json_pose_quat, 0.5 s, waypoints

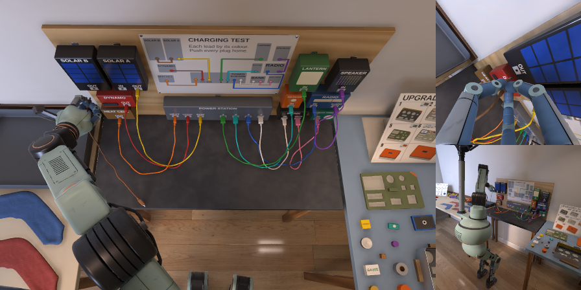R 581 459 1055, 82 9 -56, 37 -83 40, 2, tips 0 -12 146, 2 1 142, -11 7 146. Base. Camera 178 31 1877, 35 2 -94, 9 -100 1
{"arm": {"position": [0.581, 0.459, 1.055], "rotation": [0.092, 0.841, 0.272, 0.459], "gripper": 0.002, "thumb": [0.000, -0.012, 0.146], "index": [0.002, 0.001, 0.142], "middle": [-0.011, 0.007, 0.146]}, "base": [0.000, 0.000, 0.000]}

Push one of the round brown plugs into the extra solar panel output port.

{"arm": {"position": [0.605, 0.460, 1.051], "rotation": [0.097, 0.842, 0.264, 0.461], "gripper": 0.000, "thumb": [-0.001, -0.001, 0.140], "index": [0.005, 0.002, 0.144], "middle": [-0.001, -0.006, 0.137]}}
